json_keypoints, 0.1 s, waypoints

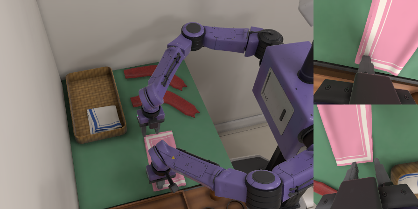R 562 -86 840, 3 0 -100, 99 10 3, 42. L 563 121 794, 3 0 -100, -99 -10 -3, 0. Base. Camera 688 678 1976, -12 -61 -78, -98 19 1
{"right": {"points": [558.0, -86.3, 960.0, 530.7, -89.1, 839.1, 592.5, -82.7, 841.0]}, "left": {"points": [559.5, 120.4, 913.9, 553.6, 119.6, 793.7, 573.4, 121.6, 794.3]}, "base": [0.0, 0.0, 0.000]}

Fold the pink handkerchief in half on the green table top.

{"right": {"points": [560.8, -85.7, 959.3, 531.9, -88.5, 838.8, 593.8, -82.3, 839.8]}, "left": {"points": [559.8, 118.5, 930.8, 532.4, 115.6, 810.2, 592.1, 122.1, 811.5]}, "base": [0.1, 0.0, -0.001]}
